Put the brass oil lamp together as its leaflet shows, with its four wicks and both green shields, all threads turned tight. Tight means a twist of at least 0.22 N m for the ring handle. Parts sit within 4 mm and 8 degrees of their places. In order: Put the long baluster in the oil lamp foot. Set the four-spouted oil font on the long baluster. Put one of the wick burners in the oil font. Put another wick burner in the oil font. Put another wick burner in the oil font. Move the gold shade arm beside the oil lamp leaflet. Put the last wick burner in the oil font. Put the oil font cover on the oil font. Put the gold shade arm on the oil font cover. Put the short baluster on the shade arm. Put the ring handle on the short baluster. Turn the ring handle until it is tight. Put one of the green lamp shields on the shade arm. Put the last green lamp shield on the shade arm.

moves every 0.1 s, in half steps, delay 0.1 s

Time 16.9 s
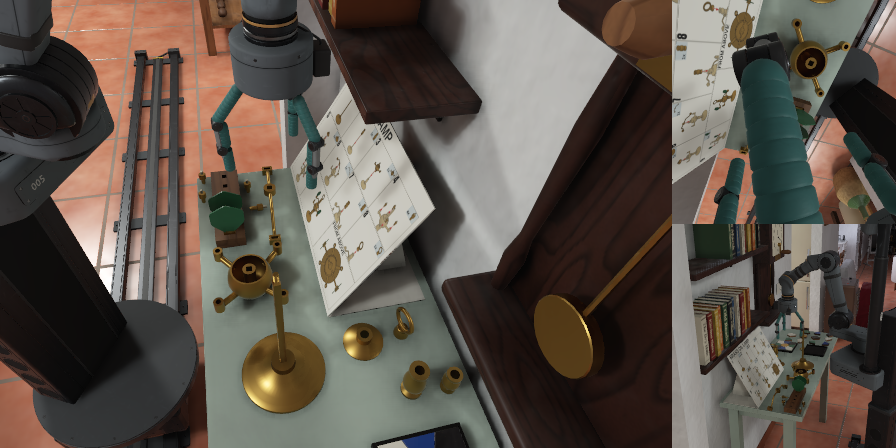C549 R485612379500600499475499403128e433509374

hold
B502496500
B508484500
B516470500
B522459500
B524454500
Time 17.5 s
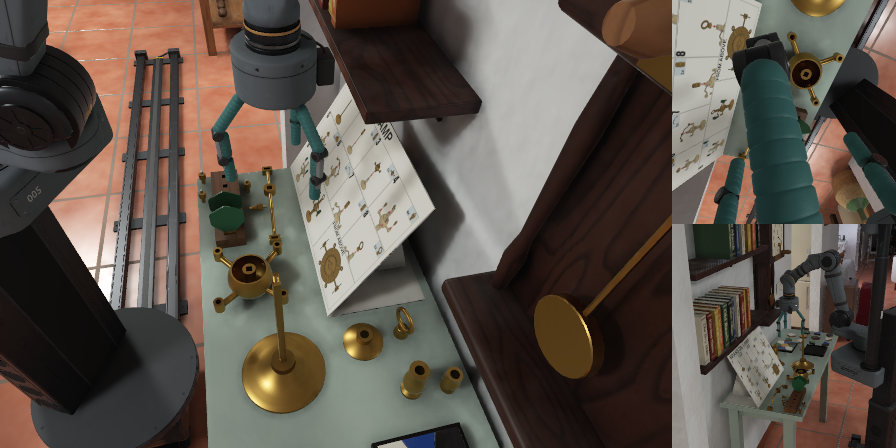C549 R487611370500600499475499403128e435509368

B523456500
B518465500
B511478500
hold
hold
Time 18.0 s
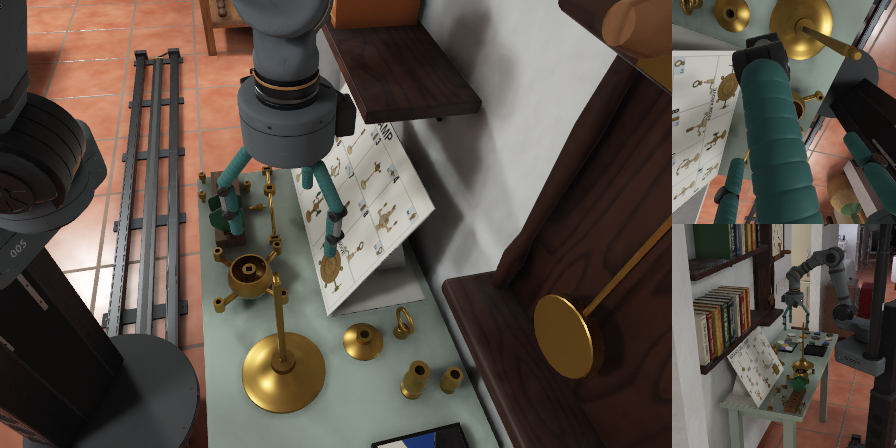C549 R492612348500600500475500403128e440510345

hold
hold
hold
hold
hold
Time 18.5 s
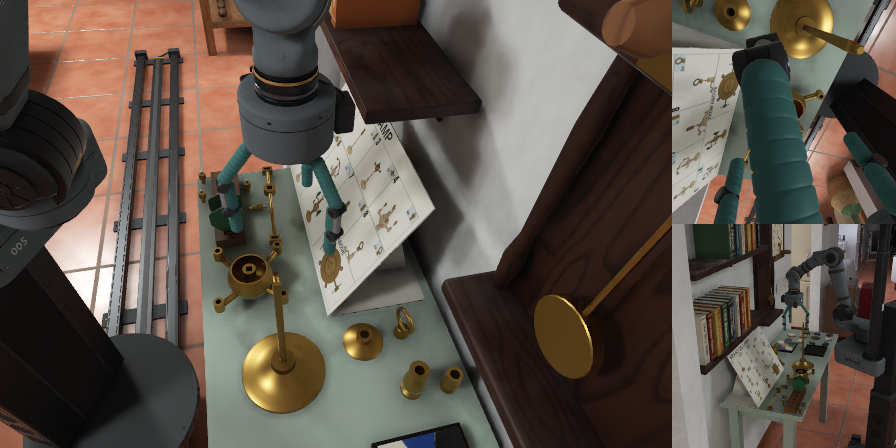C549 R492612349500600500475500403128e440509345

hold
R500504500
R500516500e500516500
R500530500e498532499
R500542500e500542500
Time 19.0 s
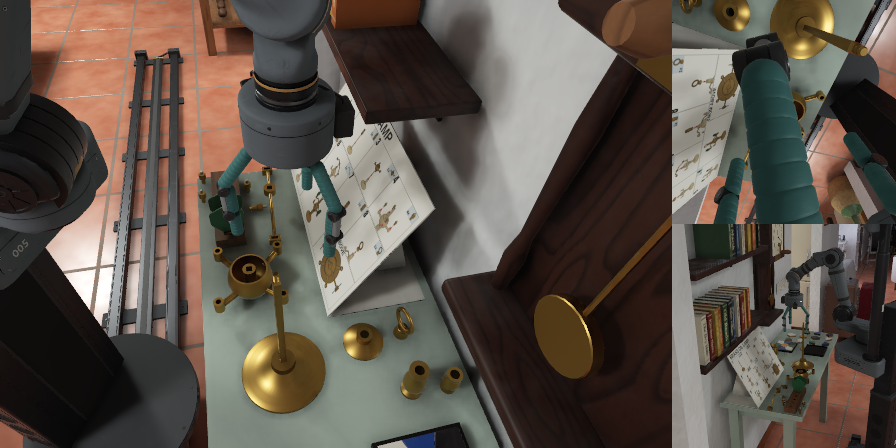C549 R492614349500600499475499403128e440511345

R500550500e504542501
R500550500e504542501
R500546500e502542501
R500542500e500542500
R500540500e498542499
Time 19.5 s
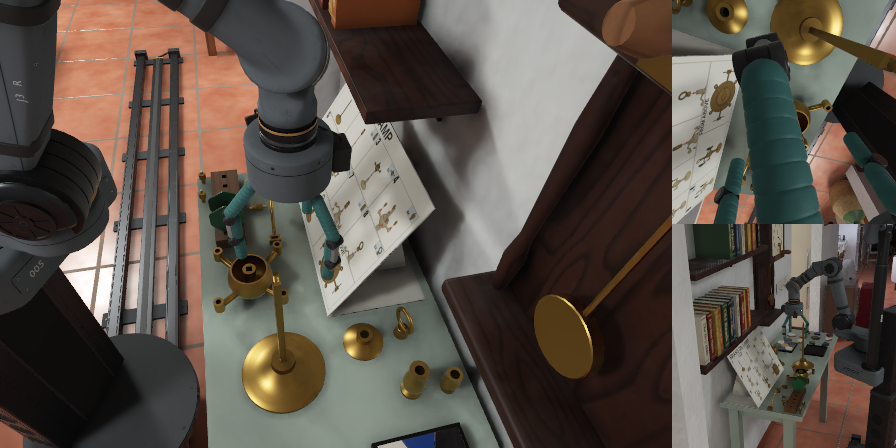C549 R492627349500600499475499403128e441522345

R500538500e498542499
R500540500e500542500
R500542500e500542500
R500544500e500542500
R500542500e500542500
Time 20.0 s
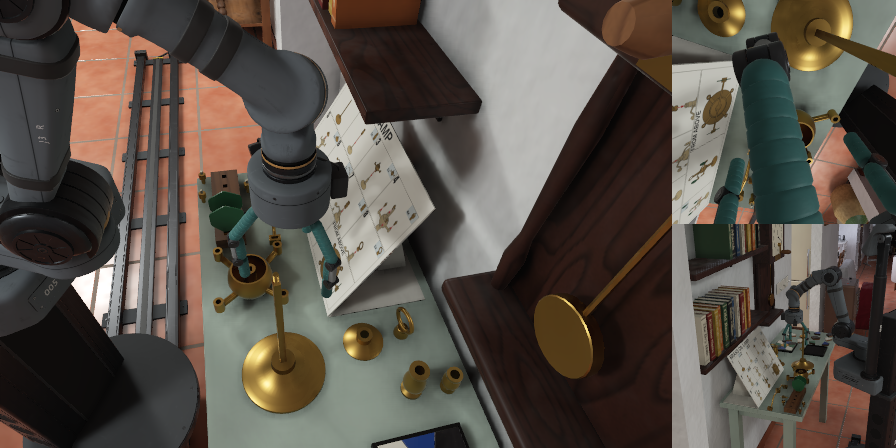C549 R492638349500600499475499403128e440534345

R500536500e498540499
R500526500e492538498
R500514500e494524498
hold
hold
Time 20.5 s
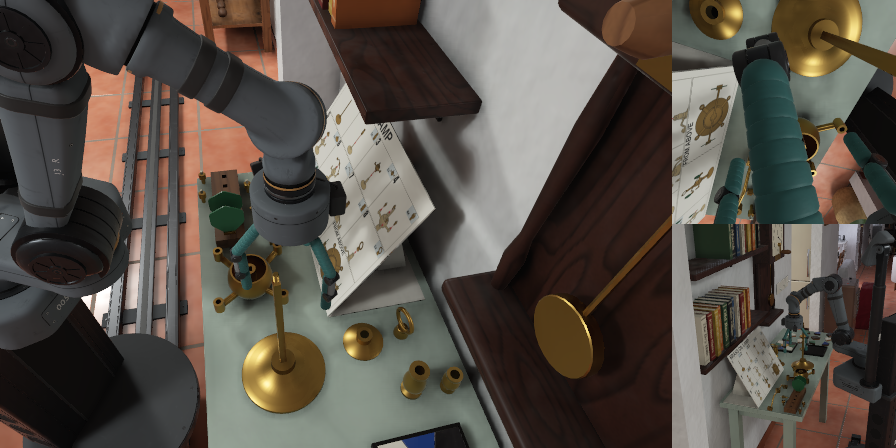C549 R492645349500600500475500403128e439543345

hold
hold
R502490501499494498500
R506480500495488496500
R519474499492482493500
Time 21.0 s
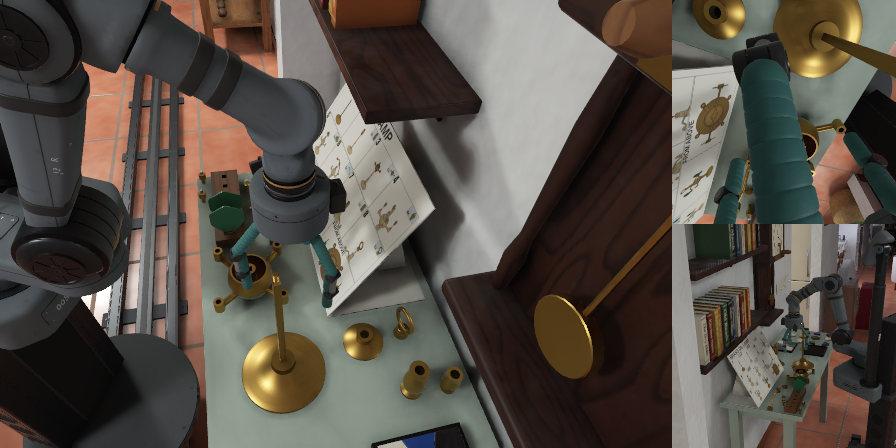C549 R492644349501600499478499402128e439543345

R536476498490476493460
R549488496488470492460
R559500490486468492460
R563512485486468492460
R562518481484470491460
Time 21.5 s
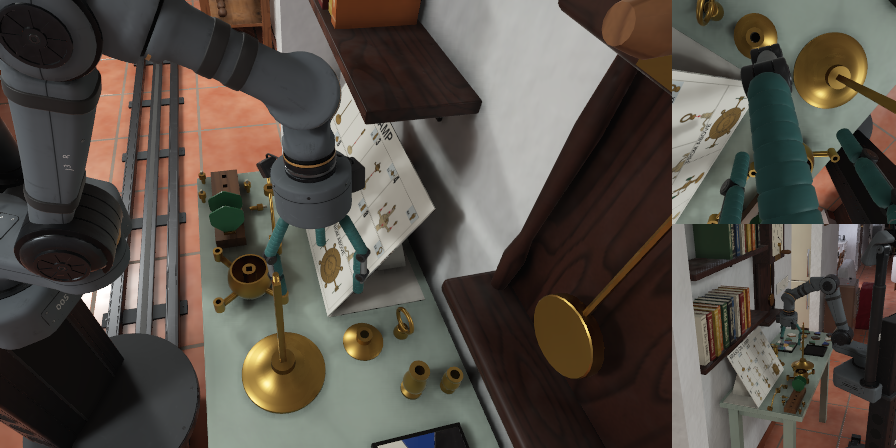C549 R504640348510599489503489401111e442544347

R559522476484470491460
R557524471483468493460
R554526466483468493464
R553528461481470492500
R552528459481470494500
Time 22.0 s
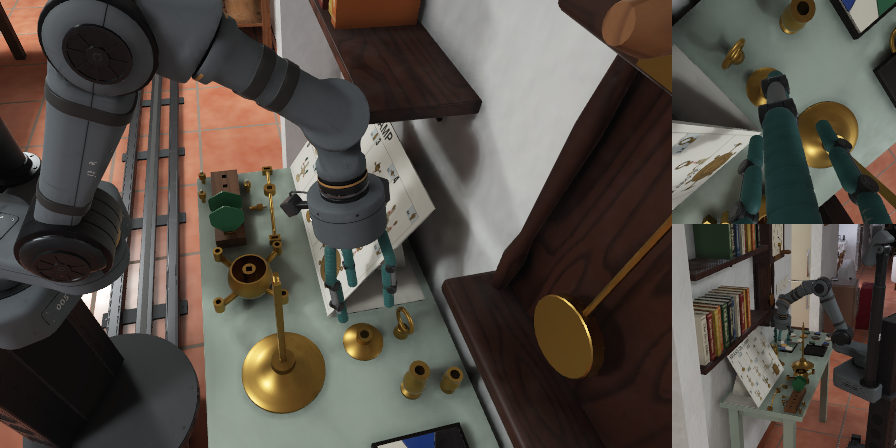C549 R520647341520596479530473409065e452548349

R550530458481470494500
R548532456478470496500
R544534457478472496500
R540534464480474496500
R532534470482476497500
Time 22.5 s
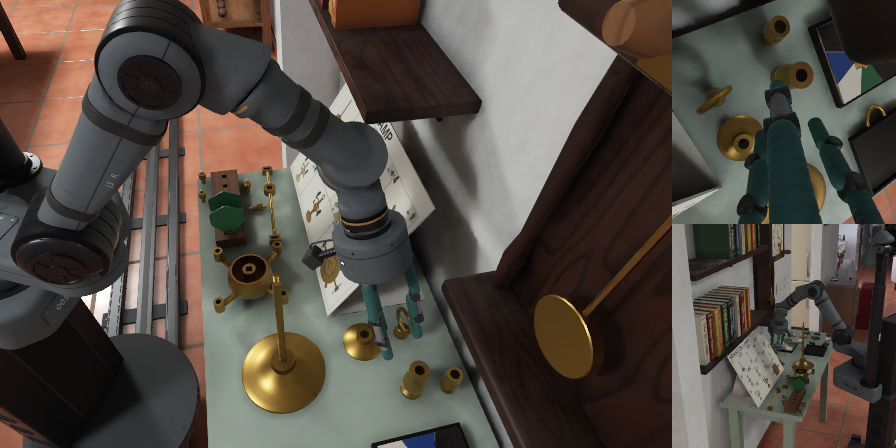C549 R533656330530590468552457427052e462554348

R521528477486482498500
R513520485490490499500
R504510493496496499500
hold
hold
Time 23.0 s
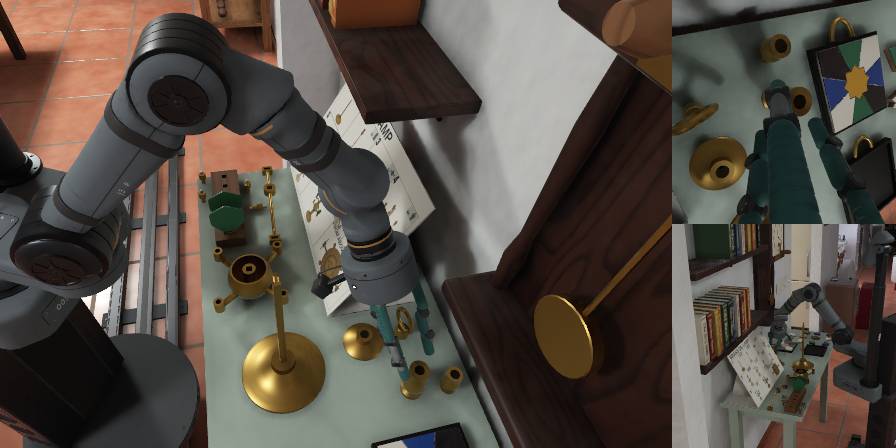C549 R537661326535587464560450438052e467558348

hold
R504516493
R510530488498498501500
R513538483
R513536485
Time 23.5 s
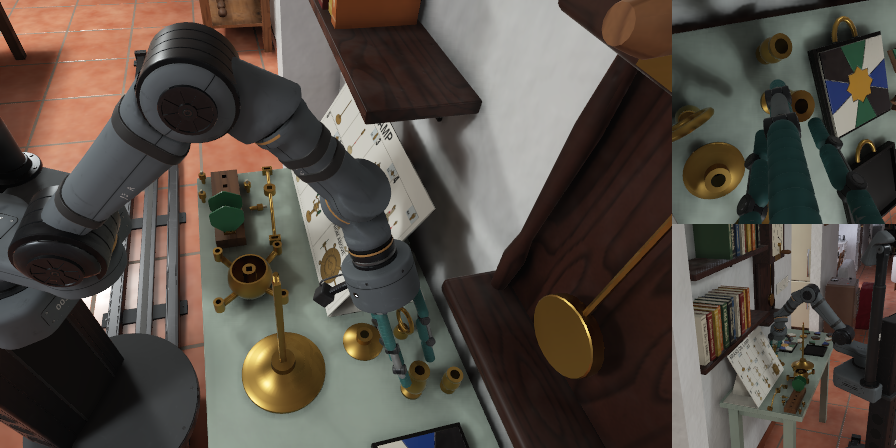C549 R538665324534587464561450438052e469560347

R512532487
R512526489
R506516493
hold
R500498500
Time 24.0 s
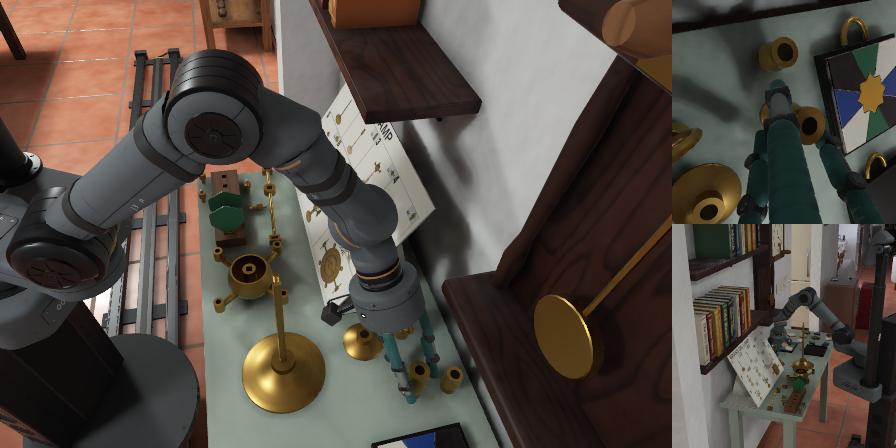C549 R541672321534587464561450438052e474565346

R500498500500500500475
hold
hold
hold
hold
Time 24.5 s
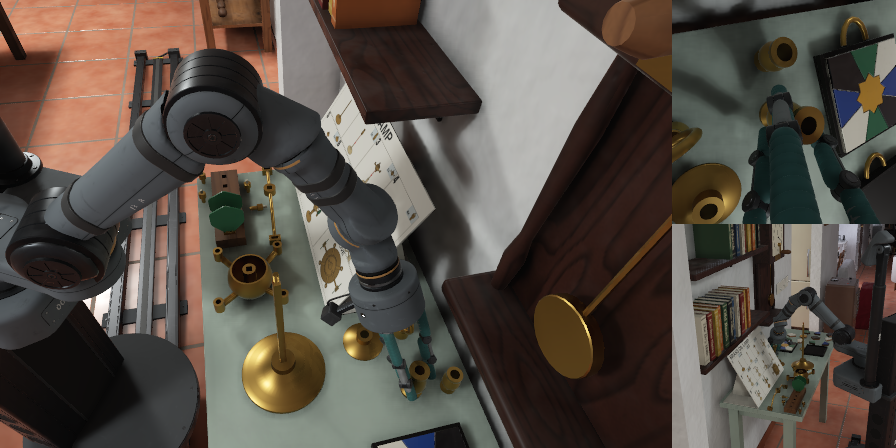C549 R540672321534587464561450438038e474565346

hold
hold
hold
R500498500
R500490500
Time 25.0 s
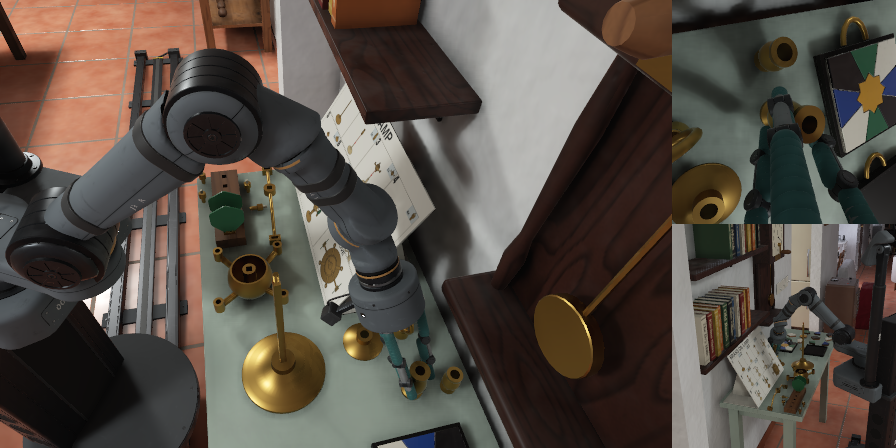C549 R540672321534587464561450438037e474565346

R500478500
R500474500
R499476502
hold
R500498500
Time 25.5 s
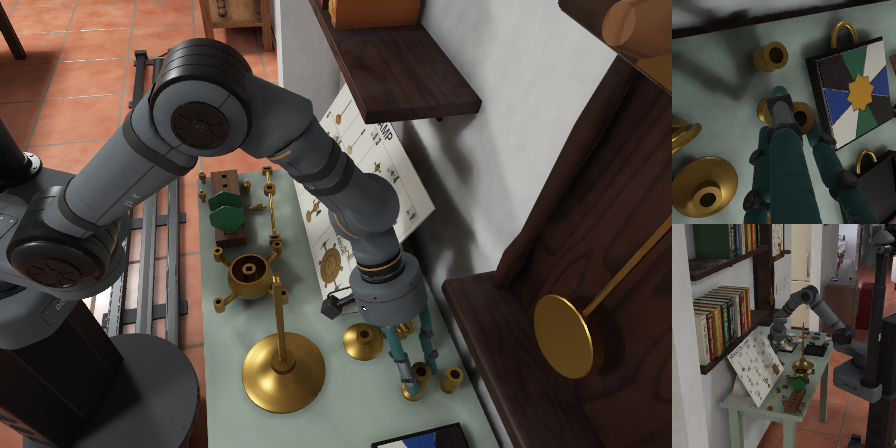C549 R541667321535587464561450438039e472562346

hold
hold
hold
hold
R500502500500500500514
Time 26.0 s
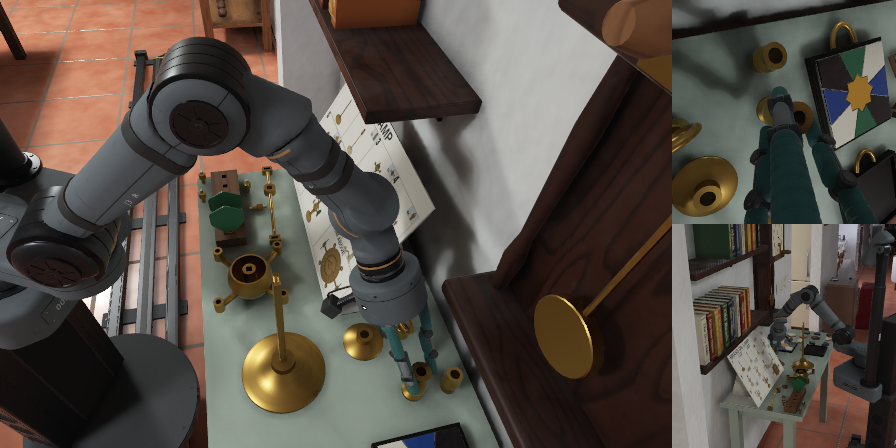C549 R540667321535587464561450438037e472562346

hold
hold
hold
hold
hold
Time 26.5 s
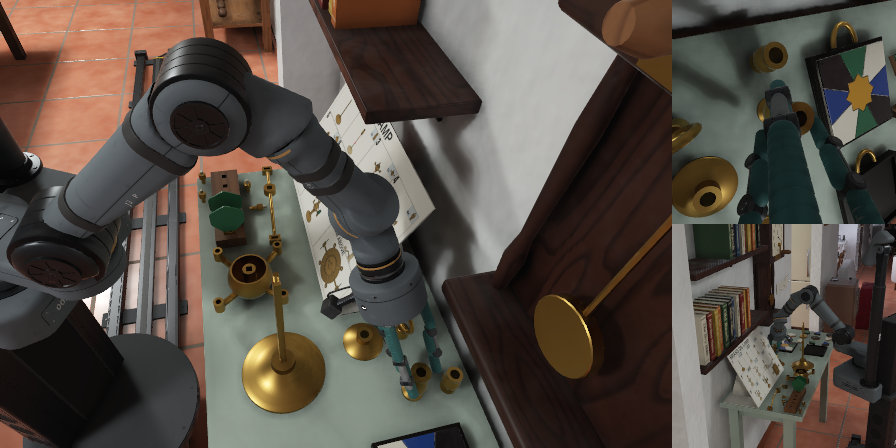C549 R540667321535587464561450438052e472562346

R502506499
R502516499
R503522497502500501500
R503522497
R501516496
hold
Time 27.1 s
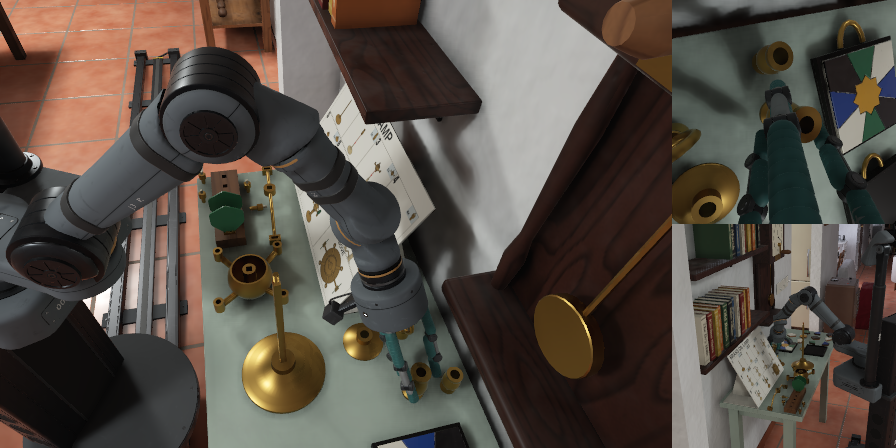C549 R541671321534587464561451438052e474565345

hold
hold
R500500500500500500475
hold
hold
